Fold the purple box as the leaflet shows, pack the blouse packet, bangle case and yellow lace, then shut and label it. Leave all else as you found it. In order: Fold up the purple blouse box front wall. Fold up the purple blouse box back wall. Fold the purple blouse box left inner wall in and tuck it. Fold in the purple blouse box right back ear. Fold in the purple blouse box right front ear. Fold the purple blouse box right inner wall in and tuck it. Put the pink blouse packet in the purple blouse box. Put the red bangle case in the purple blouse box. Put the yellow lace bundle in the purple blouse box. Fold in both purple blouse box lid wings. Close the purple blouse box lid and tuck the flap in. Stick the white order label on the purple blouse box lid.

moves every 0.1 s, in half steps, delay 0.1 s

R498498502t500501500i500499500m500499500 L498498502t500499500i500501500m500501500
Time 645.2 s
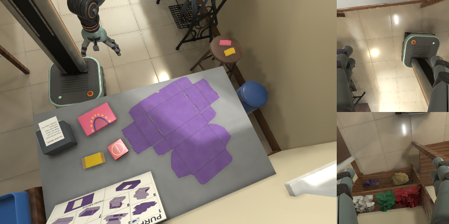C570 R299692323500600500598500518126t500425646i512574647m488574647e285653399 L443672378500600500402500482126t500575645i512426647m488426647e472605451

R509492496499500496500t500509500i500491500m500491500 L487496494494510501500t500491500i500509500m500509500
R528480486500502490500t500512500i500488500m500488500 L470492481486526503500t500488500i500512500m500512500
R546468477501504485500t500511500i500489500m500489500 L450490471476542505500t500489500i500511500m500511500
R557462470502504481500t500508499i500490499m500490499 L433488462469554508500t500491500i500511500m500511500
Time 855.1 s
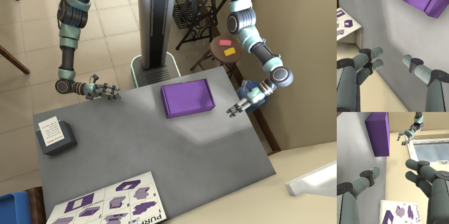C570 R458699340599500487500400500042t500470646i512529646m488529646e414655413 L592682316441571462558570542033t500525645i512475647m488476647e598647414

L500498502498502498500
hold
hold
L501498504
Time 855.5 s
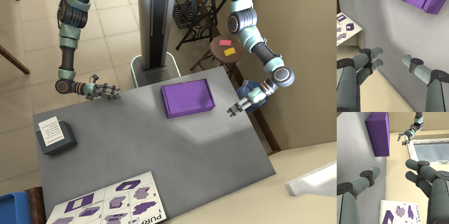C570 R458699340599500487500400500042t500470646i512529646m488529646e414655413 L592682316441571462559570539033t500525645i512475647m488476647e599646413

hold
R503498504
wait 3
B501498499
B503490496
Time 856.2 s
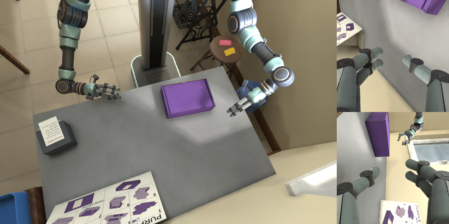C570 R459699340599500487500400500042t500470646i512529646m488529646e414655413 L592682316441571462559570539033t500525645i512475647m488476647e599647413

B506480492
B509469488
B512460485
B515451482
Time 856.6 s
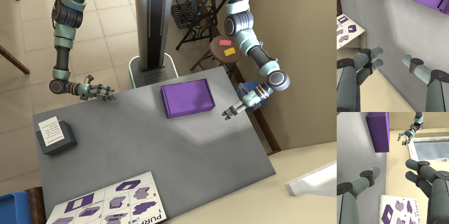C570 R450698337599501485501400500042t500470646i512529646m488529646e406655411 L583682311440571463560571537033t500525645i512475647m488476647e591646407

B517446479
B518441477
B518439476
B518436475
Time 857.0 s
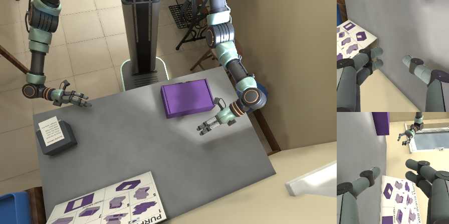C570 R421699327598500479500400500042t500470646i512529646m488529646e382655404 L552682292438571467562570534033t500525645i512475647m488476647e567646389

B518437476
B517442478
B516446479
B514454482
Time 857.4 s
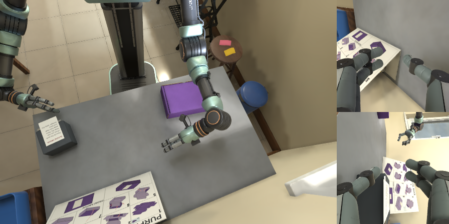C570 R386699319596500472500400500042t500470646i512529646m488529646e354655399 L514682274436571472565570529033t500525645i512475647m488476647e537647369

B512461485
B509471489
B506480492
B503490496
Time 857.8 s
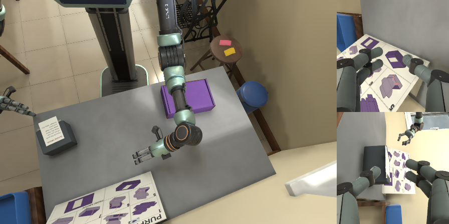C570 R364699315594500467500400500042t500470646i512529646m488529646e335655396 L490682264435571475566570526033t500525645i512475647m488476647e517647358

hold
hold
hold
hold
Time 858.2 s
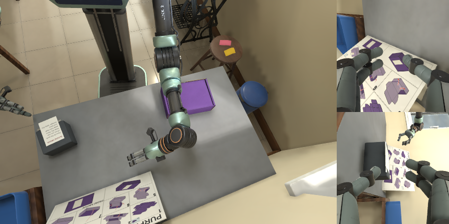C570 R361699315594500466500400500042t500470646i512529646m488529646e333655396 L487682263434571475566570525033t500525645i512475647m488476647e514647357

hold
R520508486t500505500i500496500m500496500 L498498502
R543518471 L503498504
R550520464i500495500m500495500
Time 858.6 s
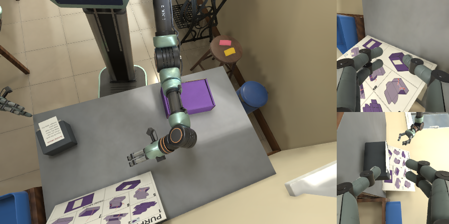C570 R363700313594500466500400500040t500471646i512529646m488529646e334656395 L487682263434571475566570525033t500525645i512475647m488476647e514647357

R550518464i500499500m500498500
R550510472t500506498i500496499m500496499
R546502483t500505500i500496500m500496500
R533498492
